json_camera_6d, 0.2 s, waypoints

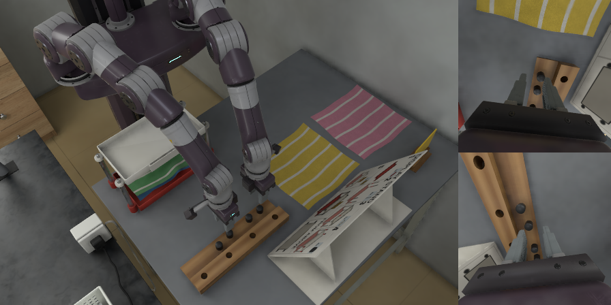R -14 197 1161, 8 59 80, -64 -59 50, 35. L 86 124 1209, 7 60 80, 65 58 -49, 35. Base. Camera 1122, -8 -60 -80
{"right": {"position": [-0.014, 0.197, 1.161], "rotation": [-0.764, 0.551, -0.334, -0.640, -0.586, 0.498], "gripper": 0.035}, "left": {"position": [0.086, 0.124, 1.209], "rotation": [0.756, -0.553, 0.349, 0.651, 0.583, -0.487], "gripper": 0.035}, "base": [0.000, 0.000, 0.000]}

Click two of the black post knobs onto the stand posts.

{"right": {"position": [-0.016, 0.194, 1.161], "rotation": [-0.764, 0.551, -0.335, -0.640, -0.583, 0.501], "gripper": 0.035}, "left": {"position": [0.084, 0.121, 1.209], "rotation": [0.757, -0.553, 0.349, 0.650, 0.582, -0.489], "gripper": 0.035}, "base": [0.019, 0.000, 0.002]}
